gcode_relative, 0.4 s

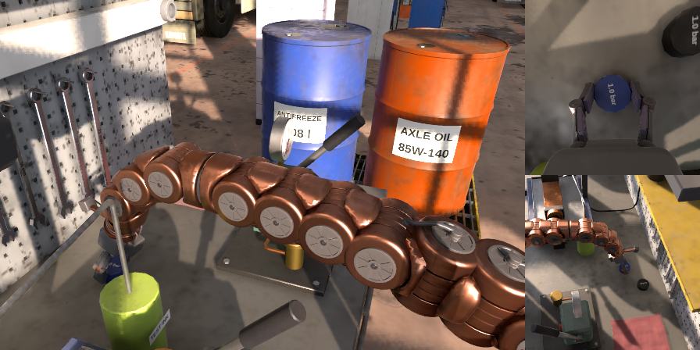R 463 717 20, 19 34 -92, 87 -50 0, 58. Camera -258 441 648, 87 -5 -49, -5 -100 1

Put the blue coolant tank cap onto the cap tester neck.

G91 G1 X-1.9 Y-6.1 Z13.0 A0.0 B0.0 C0.0 S46.0
